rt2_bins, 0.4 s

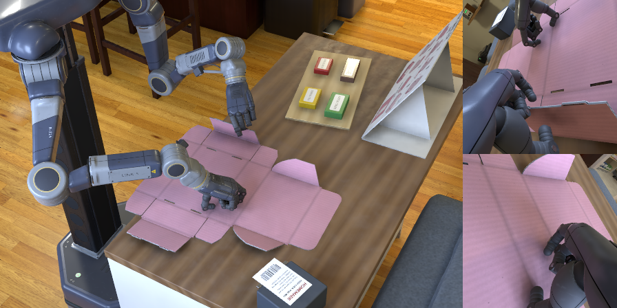R 531 -131 -1, 1 0 -100, 77 63 1, 29, tips 13 17 107, 16 78 107, 6 44 74, -10 40 66, -21 39 60. L 452 113 54, 19 -1 -98, -51 86 -10, 23, tips 20 -22 104, 16 -77 107, 6 -44 74, -10 -40 66, -21 -39 59. Base. Camera 1186 -1168 1320, -38 63 -68, 88 48 -4

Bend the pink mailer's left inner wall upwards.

0 128 128 128 128 128 129 167 129 127 128 128 128 128 128 128 128 128 128 128 128 128 128 132 158 165 121 139 137 179 126 130 130 128 128 128 128 129 128 128 128 128 128 128 128 128 128 128
